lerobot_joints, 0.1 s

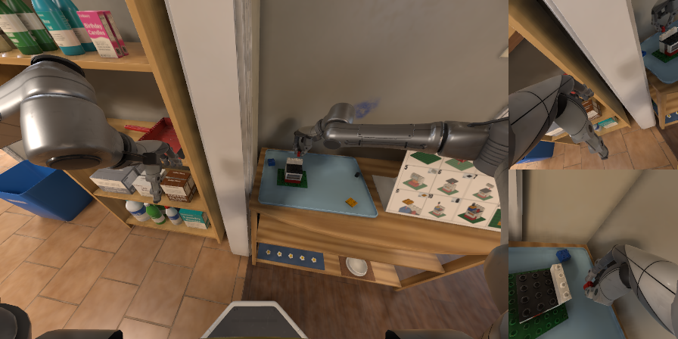R joints 76 62 -85 104 65 -40 36, 713 -200 90, 1 0 -100, 83 56 1, 6, tips 16 37 134, 26 61 136, 6 57 134, -11 45 61. L joints 58 75 -29 141 -107 98 -108, 432 225 230, 0 0 -100, -100 0 0, 104, tips 9 10 133, 25 -112 135, 6 -113 135, -11 -113 131. Torso joints 623. Base. Camera 136 0 563, 70 0 -71, 0 -100 0
{"right_j1.pos": 75.6, "right_j2.pos": 62.4, "right_j3.pos": -85.4, "right_j4.pos": 104.0, "right_j5.pos": 65.4, "right_j6.pos": -39.5, "right_j7.pos": 36.1, "right_grip.pos": 6, "right_thumb_x.pos": 16.4, "right_thumb_y.pos": 37.2, "right_thumb_z.pos": 133.9, "right_index_x.pos": 26.3, "right_index_y.pos": 61.5, "right_index_z.pos": 135.9, "right_middle_x.pos": 6.1, "right_middle_y.pos": 56.9, "right_middle_z.pos": 134.1, "right_ring_x.pos": -10.6, "right_ring_y.pos": 45.3, "right_ring_z.pos": 60.7, "left_j1.pos": 58.3, "left_j2.pos": 74.8, "left_j3.pos": -28.7, "left_j4.pos": 140.7, "left_j5.pos": -107.1, "left_j6.pos": 97.8, "left_j7.pos": -107.6, "left_grip.pos": 100, "left_thumb_x.pos": 8.8, "left_thumb_y.pos": 10.0, "left_thumb_z.pos": 133.1, "left_index_x.pos": 24.9, "left_index_y.pos": -112.4, "left_index_z.pos": 134.9, "left_middle_x.pos": 6.5, "left_middle_y.pos": -112.6, "left_middle_z.pos": 135.3, "left_ring_x.pos": -11.4, "left_ring_y.pos": -113.2, "left_ring_z.pos": 131.3, "t1.pos": 622.7, "forward.pos": 0.0, "left.pos": 0.0, "turn_left.pos": 0.0}

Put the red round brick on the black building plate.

{"right_j1.pos": 80.3, "right_j2.pos": 65.6, "right_j3.pos": -85.5, "right_j4.pos": 106.0, "right_j5.pos": 85.0, "right_j6.pos": -38.2, "right_j7.pos": 11.8, "right_grip.pos": 0, "right_thumb_x.pos": 17.4, "right_thumb_y.pos": 52.2, "right_thumb_z.pos": 128.9, "right_index_x.pos": 23.8, "right_index_y.pos": 50.5, "right_index_z.pos": 131.7, "right_middle_x.pos": 6.1, "right_middle_y.pos": 53.2, "right_middle_z.pos": 132.3, "right_ring_x.pos": -10.6, "right_ring_y.pos": 47.1, "right_ring_z.pos": 60.1, "left_j1.pos": 58.6, "left_j2.pos": 74.8, "left_j3.pos": -28.5, "left_j4.pos": 140.5, "left_j5.pos": -106.8, "left_j6.pos": 98.0, "left_j7.pos": -107.8, "left_grip.pos": 100, "left_thumb_x.pos": 8.8, "left_thumb_y.pos": 10.0, "left_thumb_z.pos": 133.1, "left_index_x.pos": 24.9, "left_index_y.pos": -112.4, "left_index_z.pos": 134.9, "left_middle_x.pos": 6.5, "left_middle_y.pos": -112.6, "left_middle_z.pos": 135.3, "left_ring_x.pos": -11.4, "left_ring_y.pos": -113.2, "left_ring_z.pos": 131.3, "t1.pos": 620.3, "forward.pos": 0.0, "left.pos": 0.0, "turn_left.pos": 0.0}
